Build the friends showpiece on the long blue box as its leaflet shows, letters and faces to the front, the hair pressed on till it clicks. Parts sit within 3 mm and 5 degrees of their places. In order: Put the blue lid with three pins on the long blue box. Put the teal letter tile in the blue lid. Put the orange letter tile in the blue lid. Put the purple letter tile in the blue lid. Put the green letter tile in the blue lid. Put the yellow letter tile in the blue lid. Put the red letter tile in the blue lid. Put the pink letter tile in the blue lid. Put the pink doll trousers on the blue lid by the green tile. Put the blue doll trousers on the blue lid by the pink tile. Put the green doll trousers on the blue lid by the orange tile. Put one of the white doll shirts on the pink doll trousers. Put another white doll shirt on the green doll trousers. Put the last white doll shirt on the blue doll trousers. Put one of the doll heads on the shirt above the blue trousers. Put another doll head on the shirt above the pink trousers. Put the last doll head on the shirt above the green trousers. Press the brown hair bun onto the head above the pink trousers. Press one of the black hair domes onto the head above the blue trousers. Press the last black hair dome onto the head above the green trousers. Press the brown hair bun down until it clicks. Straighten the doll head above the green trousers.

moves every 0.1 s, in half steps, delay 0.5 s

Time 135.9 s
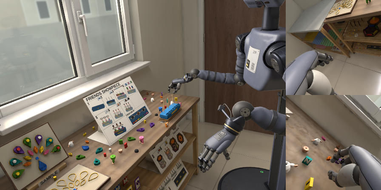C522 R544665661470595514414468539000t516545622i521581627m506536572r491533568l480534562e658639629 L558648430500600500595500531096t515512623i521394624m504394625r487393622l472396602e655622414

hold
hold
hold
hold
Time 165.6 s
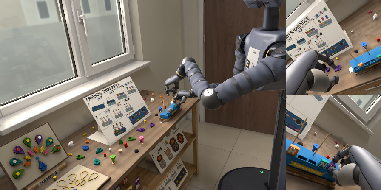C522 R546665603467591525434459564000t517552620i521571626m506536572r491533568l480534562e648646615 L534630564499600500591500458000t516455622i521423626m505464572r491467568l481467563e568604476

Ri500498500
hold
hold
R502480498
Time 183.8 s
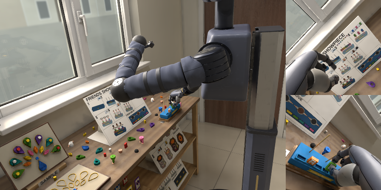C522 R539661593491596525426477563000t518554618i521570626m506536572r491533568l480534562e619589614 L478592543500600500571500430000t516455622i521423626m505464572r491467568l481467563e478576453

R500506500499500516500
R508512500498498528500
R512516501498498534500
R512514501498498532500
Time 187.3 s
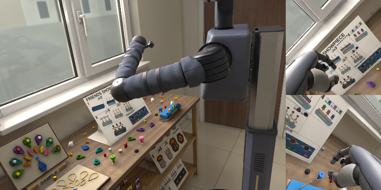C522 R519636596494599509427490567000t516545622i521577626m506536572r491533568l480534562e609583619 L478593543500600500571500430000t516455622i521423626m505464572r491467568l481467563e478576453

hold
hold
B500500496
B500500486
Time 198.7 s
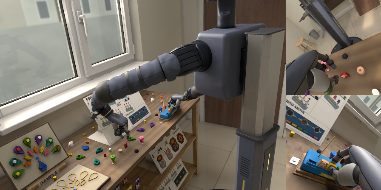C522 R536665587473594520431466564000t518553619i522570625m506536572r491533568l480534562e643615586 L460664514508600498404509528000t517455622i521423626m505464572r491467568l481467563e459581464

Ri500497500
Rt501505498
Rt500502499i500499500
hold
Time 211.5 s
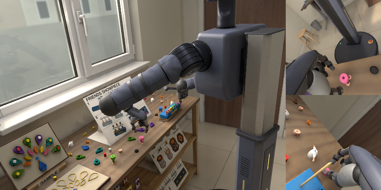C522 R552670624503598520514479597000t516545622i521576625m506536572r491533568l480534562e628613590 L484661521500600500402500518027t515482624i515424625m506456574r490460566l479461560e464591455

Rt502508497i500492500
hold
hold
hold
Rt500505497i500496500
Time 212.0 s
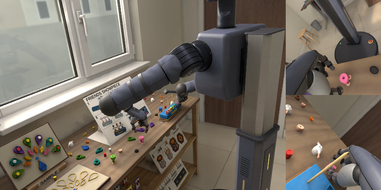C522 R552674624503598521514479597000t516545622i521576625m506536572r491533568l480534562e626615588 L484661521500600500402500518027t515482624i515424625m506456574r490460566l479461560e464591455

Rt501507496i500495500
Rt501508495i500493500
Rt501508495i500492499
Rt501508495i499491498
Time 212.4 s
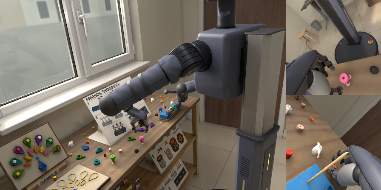C522 R552674624503598520514479597000t518550620i521570625m506536572r491533568l480534562e626615589 L484661521500600500402500518027t515482624i515424625m506456574r490460566l479461560e464591455

Ri499495498
hold
hold
R500480498500496502500e507488510
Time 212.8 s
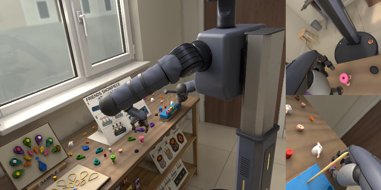C522 R552674624503598520514479597000t518553619i521570626m506536572r491533568l480534562e626615589 L484661521500600500402500518027t515482624i515424625m506456574r490460566l479461560e464591455

R500460496500492502500e517482519
R503438490500474506500e547470527
R505426480500452508500
R508428470497436510500
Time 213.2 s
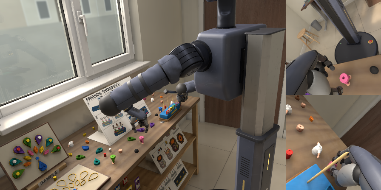C522 R552674624503598520514479597000t518555617i521568625m506536572r491533568l480534562e626615589 L484661521500600500402500518027t515482624i515424625m506456574r490460566l479461560e464591455

R504440462497430512500
R498458458495428514500
R492478458493430512500e571442512
R490504465493438510500
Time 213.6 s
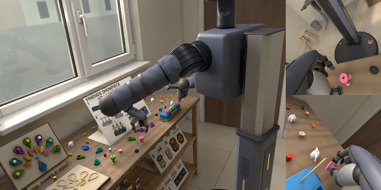C522 R552664622497598520501480598000t518555617i521568625m506536572r491533568l480534562e631612592 L484661521500600500402500518027t515482624i515424625m506456574r490460566l479461560e464591455

R489526475494452508500
R493542486496472504500
R496544494498488502500
R500530498
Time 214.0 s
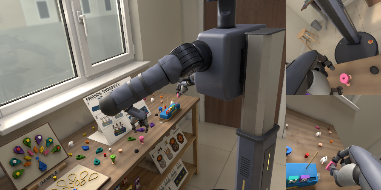C522 R552653614481597513454480587000t518555617i521568625m506536572r491533568l480534562e650600597 L484661521500600500402500518027t515482624i515424625m506456574r490460566l479461560e464591455

hold
hold
hold
R500506504500500506500
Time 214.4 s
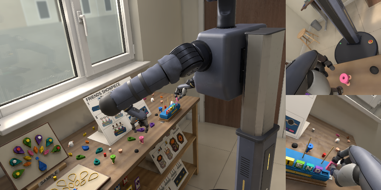C522 R550659609475597503432480570000t518555617i521568625m506536572r491533568l480534562e657595597 L484661521500600500402500518027t515482624i515424625m506456574r490460566l479461560e464590455

R502512506497498512500
R502512504497498510500
hold
R500502502
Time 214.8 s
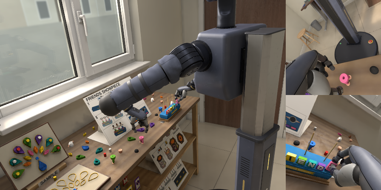C522 R550661609475597502431480570000t518555617i521568625m506536572r491533568l480534562e656597596 L484661521500600500402500518027t515482624i515424625m506456574r490460566l479461560e464590455

R500502502502500500500
R500508498514502505500
R502512494528502510500
R505514490533502512500e510542463
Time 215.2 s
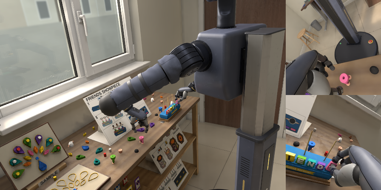C522 R550663609469595501432477570000t518555617i521569625m506536572r491533568l480534562e658598595 L484661521500600500402500518027t515482624i515424625m506456574r490460566l479461560e464590455

R502512492531502512500
R500508494520502507500
R500504498
hold
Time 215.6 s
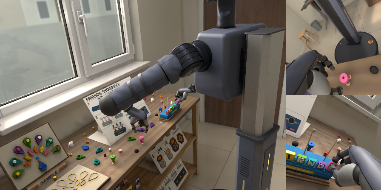C522 R549665610467594507433471568000t518556616i521569625m506536572r491533568l480534562e658599594 L484661521500600500402500518027t515482624i515424625m506456574r490460566l479461560e464590455

R500502500
hold
hold
R500502500
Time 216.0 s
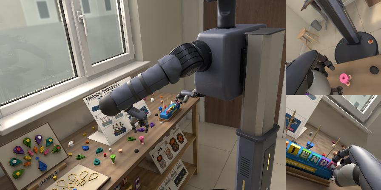C522 R550666609461589524436455562000t518556616i521570626m506536572r491533568l480534562e660607587 L484661521500600500402500518027t515482624i515424625m506456574r490460566l479461560e464591455

hold
hold
hold
R500502500
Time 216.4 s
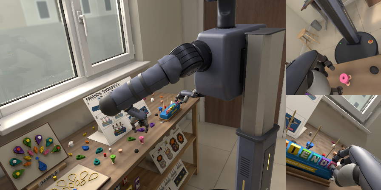C522 R550666609461589525436455562000t518556616i521571626m506536572r491533568l480534562e660607587 L484661521500600500402500518027t515482624i515424625m506456574r490460566l479461560e464591455

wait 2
Rt499493504i500507500
Rt498490505i500509500
Rt498487506i500509500
Rt497486506i500503500
Rt497486505i500498500
Ri500495500
Rt498490503
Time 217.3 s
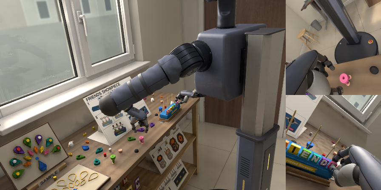C522 R550666609461589524436455562000t518555617i521574626m506536572r491533568l480534562e660607586 L484661521500600500402500518027t515482624i515424625m506456574r490460566l479461560e464591455

Rt498494501
Rt499498499
Rt500502498
Rt501505497
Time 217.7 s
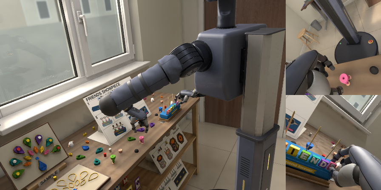C522 R550666609461589525436455562000t517551619i521579626m506536572r491533568l480534562e660607587 L484661521500600500402500518027t515482624i515424625m506456574r490460566l479461560e464591455

Rt501507498
Rt501507498
Rt499499503
Rt499495504 Lt500502501i500498501m500500502
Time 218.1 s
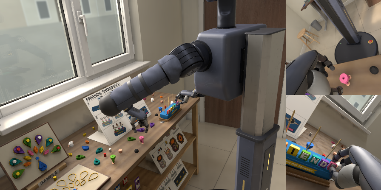C522 R550666609461589524436455562000t517551617i521576626m506536572r491533568l480534562e660607587 L484661521500600500402500518027t515482624i515424625m506456574r490460566l479461560e464591455

Rt498490506 Lt500509502i502489502m499498516
Rt497487507 Lt500520501i504482501m498485536
Rt497485507 Lt500525498i505476498m499453546
Rt496485506 Lt500521497i506483498m501441534
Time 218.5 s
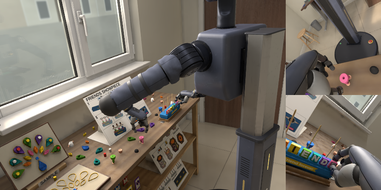C522 R550667609461589524436455563000t519556616i521576626m506536572r491533568l480534562e660607586 L484661521500600500402500518027t515482624i515424625m506456574r490460566l479461560e464591455

Rt496485504 Li505488497m502457514
Rt497486503 Lm502477502
Rt497488501 Lm500492500
Rt498489501 Lm500495500
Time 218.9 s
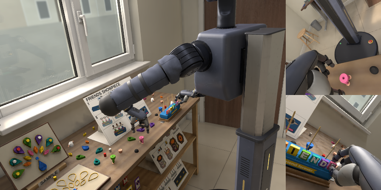C522 R550666609461589525436455562000t518552619i521576626m506536572r491533568l480534562e660607587 L484661521500600500402500518050t515496626i518410627m505450601r490460566l479461560e464591455

Rt499494500
Rt500500499
Rt501506500
R502498500t500502502 L500502500t500494502i500512502m500507500
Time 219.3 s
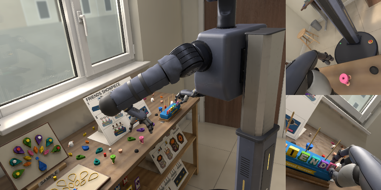C522 R550665609461589525437454562000t517549620i521576626m506536572r491533568l480534562e660607587 L484661521500600500402500518096t515512623i523394624m506397625r490460566l479461560e464591455

R504476498t500502502 L498510496500502500500t500489501i500517501m500512500
R508458494t500502501 L498520492i500515501m500512500
R515452491t500498503 L499526490t500489500i500511500m500512500
R517462489t499495503 L498532492t500489500i500513500m500512500e502504504
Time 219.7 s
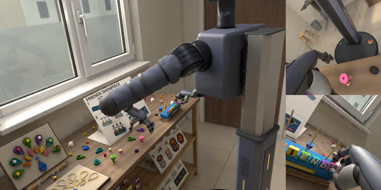C522 R550666609461589524436455562000t517549616i521576626m506536572r491533568l480534562e660607587 L484661521500600500402500518096t515512623i524394624m506394625r490460566l479461560e464591455

R510480493i500501500 L500534498t500488500i500512500m500512500
Rt499496501 L500528500t500488500i500505500m500512500
Rt499498501 L500514500t500489500i500504500m500505500
Lt500497500m500505500
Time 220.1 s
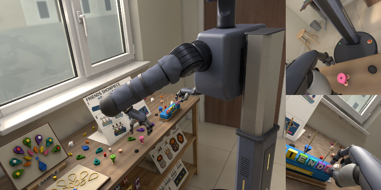C522 R551661608461589524436455563000t518552619i521576626m506536572r491533568l480534562e662605587 L484664520500600500402500519078t515501624i523410625m506406625r490460566l479461560e464591455

Rt500499501 L500500500t500497500m500503500
Lt500499500m500502500
Lt500494499i500503499m500503499r500499498l500499499
Lt500499500i500501500m500501500r500499500l500499500
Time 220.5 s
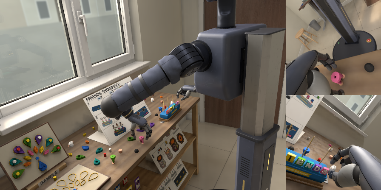C522 R553657607461589524436455563000t517546622i521576626m506536572r491533568l480534562e665602588 L484670519500600500402500519052t515488624i523422625m506420625r490460566l479461560e465593456

R500498502 Lt500499500i500499500
Lr500500501
Ll500501500
hold
hold
